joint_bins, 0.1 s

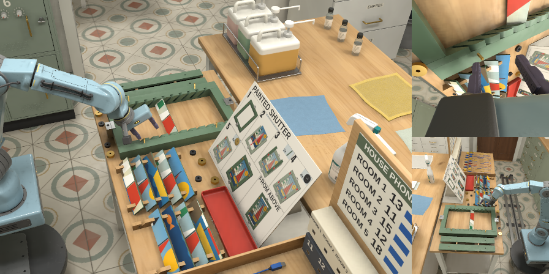R joints 33 13 16 101 -8 49 -122, 556 -150 918, 43 -2 -90, 90 -2 43, 57. Torso joints 290. Base. Camera 329 -1312 1968, 28 69 -67, 93 -36 2

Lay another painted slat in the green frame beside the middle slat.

138 125 127 132 135 129 113 201 128 128 128 128
